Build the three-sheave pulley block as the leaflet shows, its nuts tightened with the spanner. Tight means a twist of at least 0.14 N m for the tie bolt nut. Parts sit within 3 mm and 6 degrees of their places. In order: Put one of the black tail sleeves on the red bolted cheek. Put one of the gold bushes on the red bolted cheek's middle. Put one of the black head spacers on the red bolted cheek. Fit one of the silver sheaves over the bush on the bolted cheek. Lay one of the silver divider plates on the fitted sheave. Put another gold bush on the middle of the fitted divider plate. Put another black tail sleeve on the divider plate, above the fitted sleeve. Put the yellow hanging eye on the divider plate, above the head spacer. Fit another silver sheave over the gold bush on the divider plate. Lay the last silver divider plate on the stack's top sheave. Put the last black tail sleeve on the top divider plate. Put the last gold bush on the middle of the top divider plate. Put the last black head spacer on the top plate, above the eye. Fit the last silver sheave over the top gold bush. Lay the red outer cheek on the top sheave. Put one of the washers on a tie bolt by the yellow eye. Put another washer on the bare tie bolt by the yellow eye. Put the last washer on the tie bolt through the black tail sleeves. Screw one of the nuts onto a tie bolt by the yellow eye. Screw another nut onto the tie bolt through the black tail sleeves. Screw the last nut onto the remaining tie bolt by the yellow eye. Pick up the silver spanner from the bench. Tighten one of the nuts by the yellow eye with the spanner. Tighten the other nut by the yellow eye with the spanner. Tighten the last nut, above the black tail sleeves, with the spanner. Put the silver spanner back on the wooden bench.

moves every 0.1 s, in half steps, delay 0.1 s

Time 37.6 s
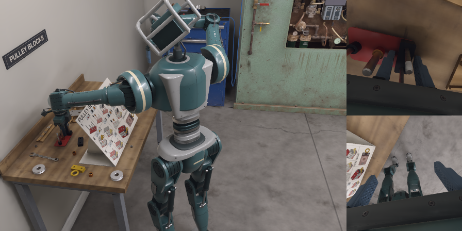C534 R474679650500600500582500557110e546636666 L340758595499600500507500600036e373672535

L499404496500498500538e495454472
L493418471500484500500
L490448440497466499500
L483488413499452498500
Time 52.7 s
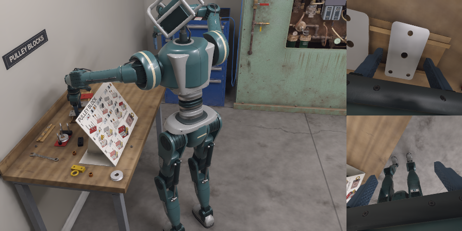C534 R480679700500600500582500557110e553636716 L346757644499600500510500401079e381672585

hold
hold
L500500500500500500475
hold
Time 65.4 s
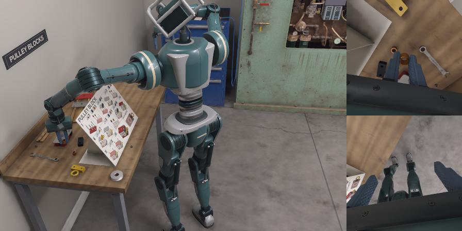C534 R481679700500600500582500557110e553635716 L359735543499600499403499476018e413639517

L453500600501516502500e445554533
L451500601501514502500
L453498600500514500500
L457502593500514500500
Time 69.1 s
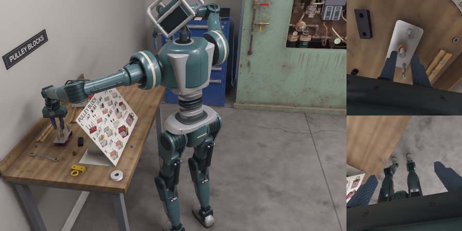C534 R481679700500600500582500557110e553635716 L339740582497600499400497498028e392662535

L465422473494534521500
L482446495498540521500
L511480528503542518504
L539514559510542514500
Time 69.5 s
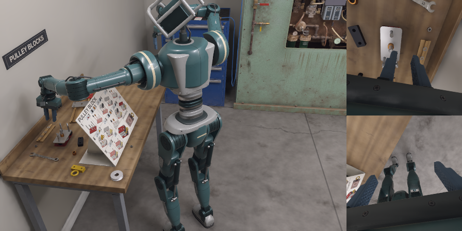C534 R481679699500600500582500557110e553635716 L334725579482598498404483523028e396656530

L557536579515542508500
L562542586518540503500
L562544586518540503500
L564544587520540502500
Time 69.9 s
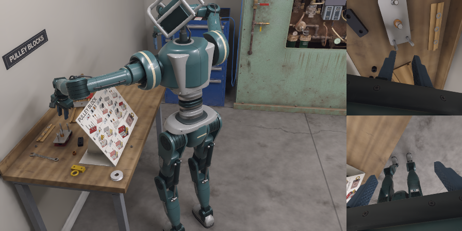C534 R481679700500600500582500557110e553635716 L345732596479597515417474549032e397654529

L568542586519540500500
L566540585518540499500
L566542585518540497500
L567542582518538497500
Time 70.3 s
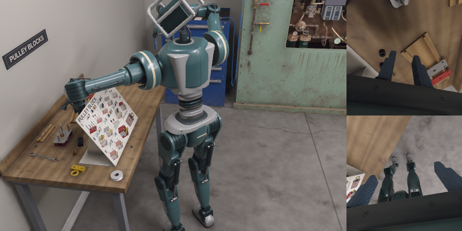C534 R481679700500600500582500557110e553635716 L359741614486593533435466568032e394659532

L569542575507538496500
L568542559488538495500
L560538534468532497500e473550563
L543530504452522500500
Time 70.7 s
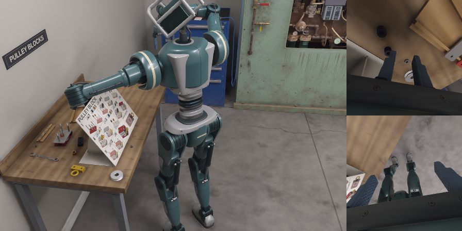C534 R481679700500600500582500557110e553635716 L374751629499594534455469584032e389669541

L525516486451512503500
L517510480459504504500
L508504485474502504500
L502502493488500502500
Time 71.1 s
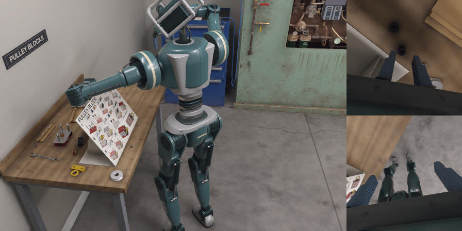C534 R481679700500600500582500557110e553636716 L379754626499600503462497592032e385676553

L499500498
hold
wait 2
Le495486506
Le493476511
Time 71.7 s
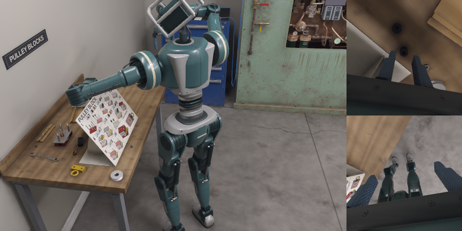C534 R481679700500600500582500557110e553636716 L379754626498600500461500592032e384677555

Le494478508
Le495480510
Le494476508
Le494474508
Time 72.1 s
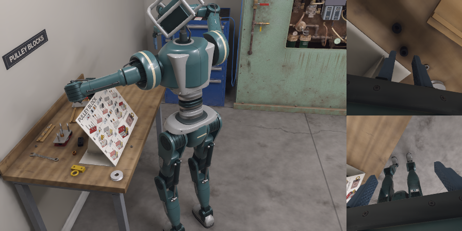C534 R481679700500600500582500557110e553635716 L379754626499600500461500592032e383672557

Le495476510
Le495474510
Le494472514
Le495474512
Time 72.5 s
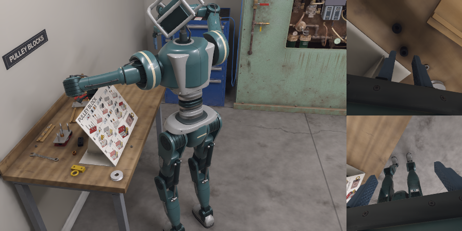C534 R481679700500600500582500557110e553635716 L379754626499600500461499592032e382667559

hold
L499500498e498490507
hold
hold
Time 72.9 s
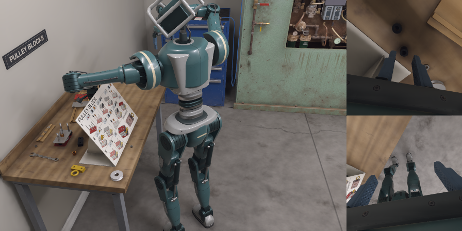C534 R481679700500600500582500557110e553635716 L379755626499600500461499592032e381663561

hold
L500512500
L502526501
L502532501
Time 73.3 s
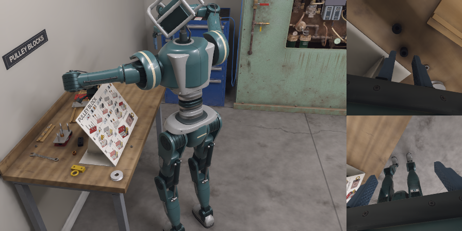C534 R481679700500600500582500557110e553635716 L379755626499600500461499592032e381663561

L500530500
L500524500
L500518500
hold
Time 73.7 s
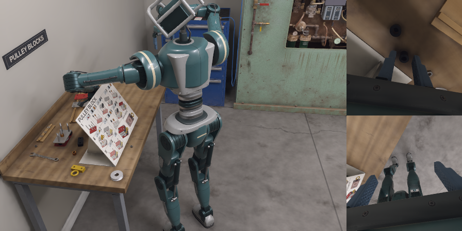C534 R481679700500600500582500557110e553635716 L379762626499600500461500592032e381665564

L500502500
hold
L502500499500500500477
hold
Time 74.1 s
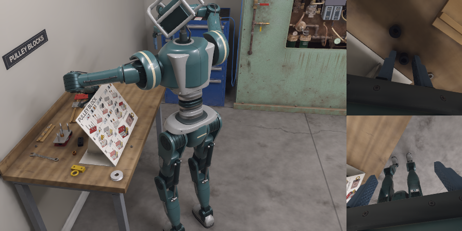C534 R481679700500600500582500557110e553635716 L379763626499600500461499592031e381666564

L500500500
hold
hold
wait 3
L500478500
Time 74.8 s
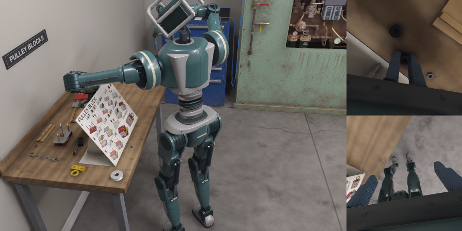C534 R481679700500600500582500557110e553635716 L379763626499600500461499592016e381666564

L498450499
L493424490500496500500
L485410479499490498500
L474410462499480498500
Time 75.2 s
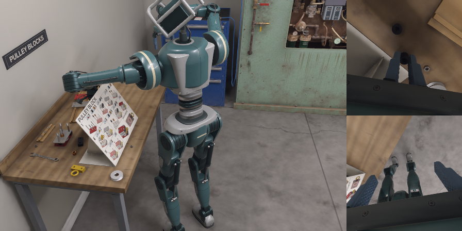C534 R481679700500600500582500557110e553635716 L379753625499600500460499592016e382663559

L463420447500472500500
L450440432500464500500
L441460422500458500500
L437480417498454501500
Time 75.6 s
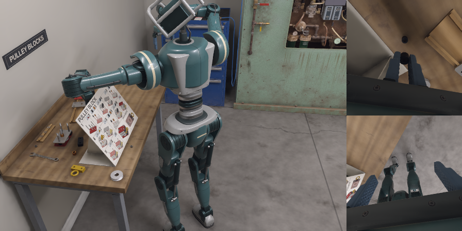C534 R481679700500600500582500557110e553635716 L371736615499600501443499582016e387661544

L436494413498452501500
L436500413500452500500
L435500411500454500500e529512464
L436500413498454501500e526514469
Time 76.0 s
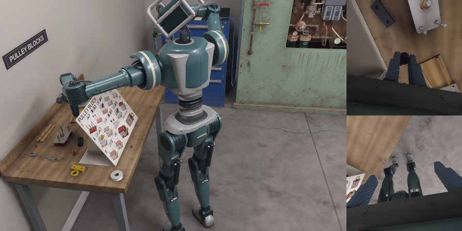C534 R481679700500600500582500557110e553635716 L358734596500600501418499558016e394663532

L436502413498452501500
L439504416500454500500
L443510421500458500500
L461522447498472501500
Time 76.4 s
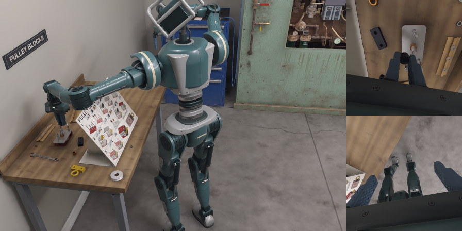C534 R481679700500600500582500557110e553636716 L345734577500600500404500527016e398665527

L479532473498486501500
L491524492
hold
hold
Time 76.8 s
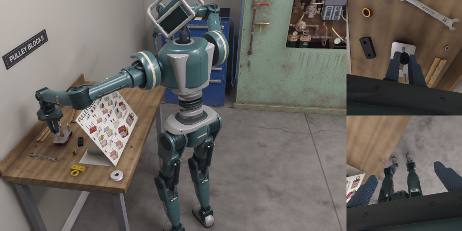C534 R481679700500600500582500557110e553636716 L339739570500600500401500513016e397665528

hold
L501500510
L501502518
L503504516
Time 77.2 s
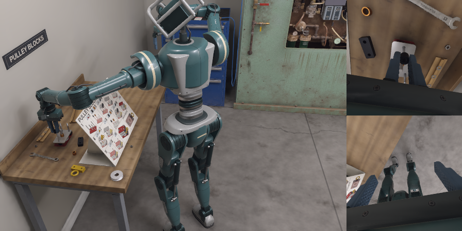C534 R481679700500600500582500557110e553636716 L339739571500600500401500513016e397665528

L502508506
L500510500
L500512500
L500512500
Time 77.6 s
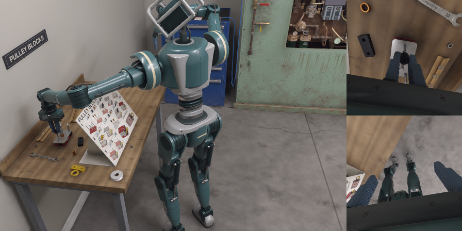C534 R481679700500600500582500557110e553636716 L339741572500600500401500513016e396664529

L500510500
L500506500
hold
hold
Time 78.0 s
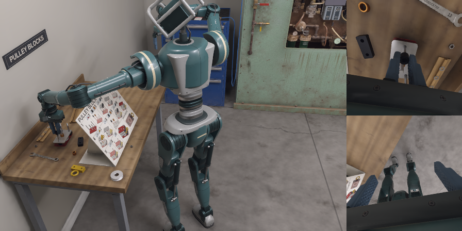C534 R481679700500600500582500557110e553636716 L339743572500600500401500513016e396664530

hold
L500516500
L500532500
L500544500
L500546500
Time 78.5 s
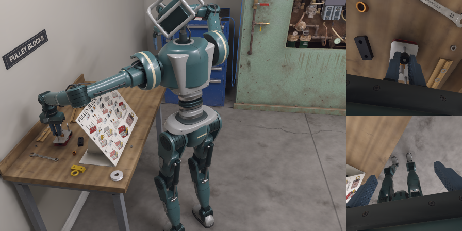C534 R481679700500600500582500557110e553636716 L339746572500600500401500513016e395664531

L500538500
L500528500
L500514500
L500504500
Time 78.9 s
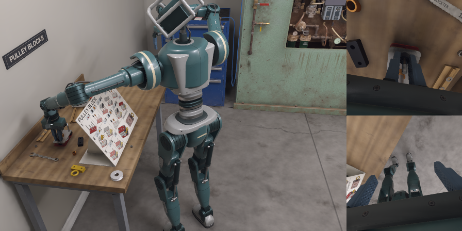C534 R481679700500600500582500557110e553636716 L339755572500600500401500513016e393664534

hold
hold
L500500500500500500510
hold
hold
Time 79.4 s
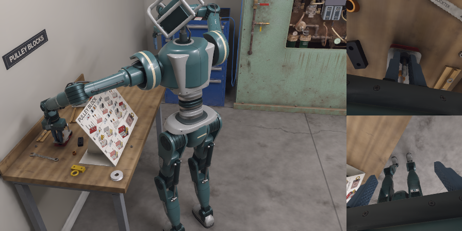C534 R481679700500600500582500557110e553636716 L339755572500600500401500513021e392664534

hold
L500488500
L500466500
L502438499500498500500
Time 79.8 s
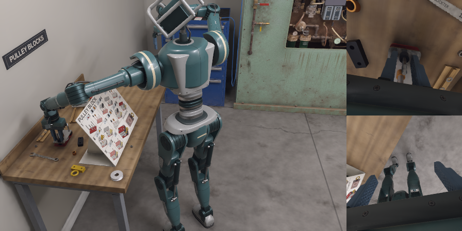C534 R480679700500600500582500557110e553636716 L339753572500600499401500513026e393664534

L503414497500494500500
L509420487500478500540
L517456474498456501540
L525490465496442499540
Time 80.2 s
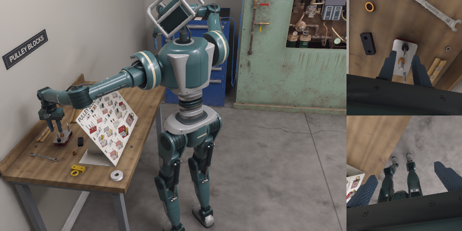C534 R481679700500600500582500557110e553636716 L341738570499600500400499502035e397664527

L528508462495438497540e524510476
L526514463495436497500e526512475
L526514463495436497500
L528514462495436497500
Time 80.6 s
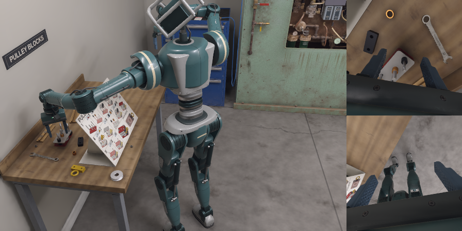C534 R481679700500600500582500557110e553635716 L346739564501600497407500462067e403666522

L528514462497436497500
L528516462497436497500
L529516464497436497500e527510479
L529514464497436497500
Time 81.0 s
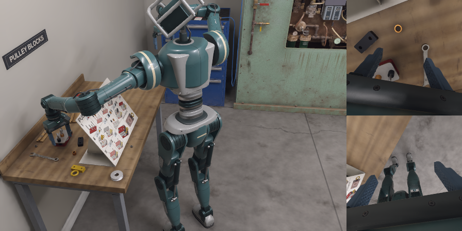C534 R481679700500600500582500557110e553635716 L352742555505600496435500424080e408666517

L527514465499436496500
L529514464499436496500
L529514464498436494500
L527514465500438494500e528510483
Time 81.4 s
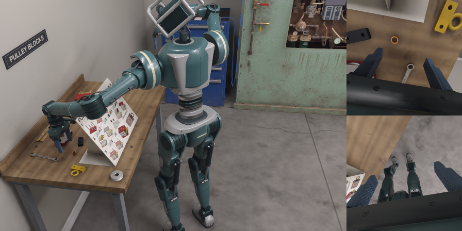C534 R481679700500600500582500557110e553635716 L358745548509600498477500403080e414667513

L527514465501438496500e532514482
L527514467501436496500e536510481
L527514467501436496500e538504480
L527514465501436496500e538506482
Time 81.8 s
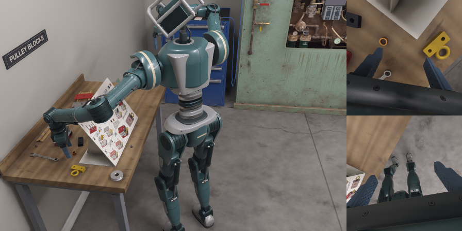C534 R481679700500600500582500557110e553635716 L364748541513599504524500403080e421669509

L525514465501436496500e539510484
L526514467503438497500e541506483
L526516467503438497500e543510485
L526512467503438497500e548512485
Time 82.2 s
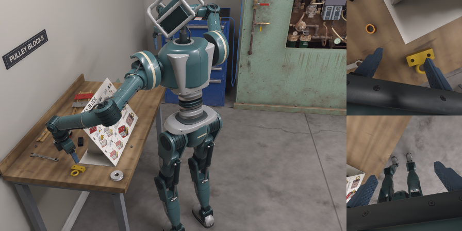C534 R481679700500600500582500557110e553636716 L371752532512599512570500429080e429670505

L523514466503438497500
L520512471504446499500
L516508478502460499500
L509506487502476499500
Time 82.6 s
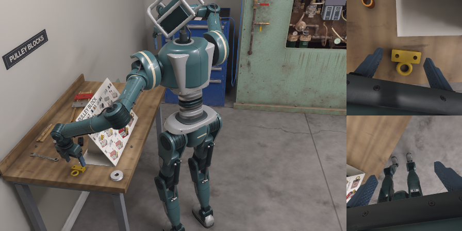C534 R481679700500600500582500557110e553635716 L375754526507598519593500464080e439672502

hold
L499500498500498500500
hold
L502500499
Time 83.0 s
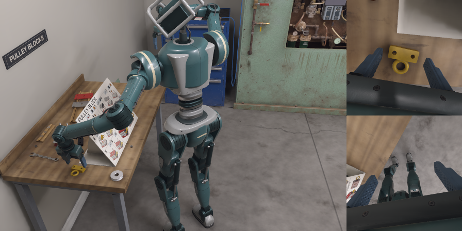C534 R480679700500600500582500557110e553635716 L376755525506598520596500471080e441672502

L500508500
L500520500
L499528502e493518504
L501530502e493518504
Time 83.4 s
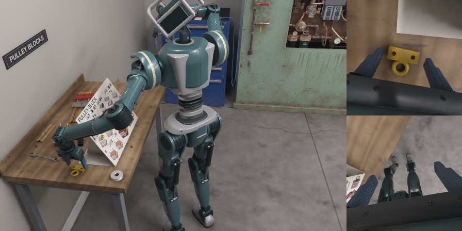C534 R481679700500600500582500557110e553635716 L376758525506598520596500471080e440673502

L500526500e495514504
L500518500e497512503
L500512500e494506502
Le498502501
